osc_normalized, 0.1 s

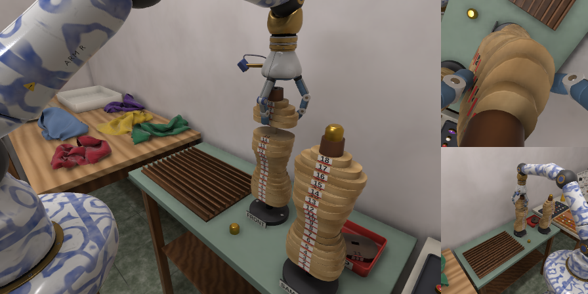R 635 -89 1063, 0 1 -100, 100 0 0, 74, tips 0 -51 147, 37 21 146, -37 21 146. Base. Camera 121 -441 1275, 60 67 -44, 73 -68 -4

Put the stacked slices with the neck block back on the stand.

[0.001, 0.000, -0.047, 0.000, 0.000, 0.000, 0.17, 0.000, 0.000, 0.000, 0.000, 0.000, 0.000, 0.000, 0.000, 0.000, 0.000, 0.000, 0.000]
